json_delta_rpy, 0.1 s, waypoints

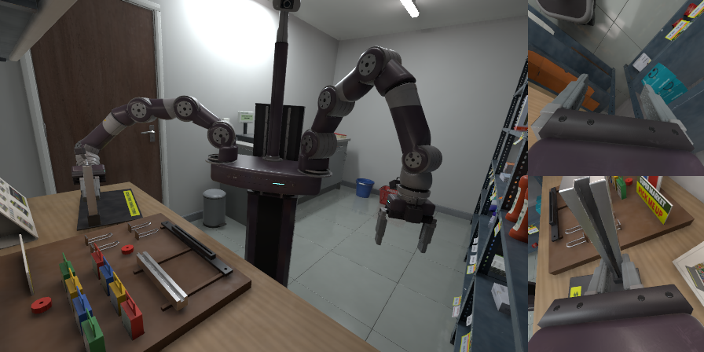R 351 -537 109, 55 61 -57, 75 -66 1, 24. L 322 432 124, 0 0 -100, 0 100 0, 94. Base. Camera 948 197 438, -94 -21 -28, -24 97 7

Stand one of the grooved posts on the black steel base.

{"right": {"position": {"x": -0.2, "y": -0.5, "z": -1.9}, "rotation": {"roll": 0.4, "pitch": -0.2, "yaw": 0.0}, "grip": 0.00}, "left": {"position": {"x": 0.1, "y": 0.3, "z": -0.2}, "rotation": {"roll": 0.0, "pitch": -0.1, "yaw": 0.0}}, "base": {"forward": -0.1, "left": -0.1, "turn_left": 0.0}}
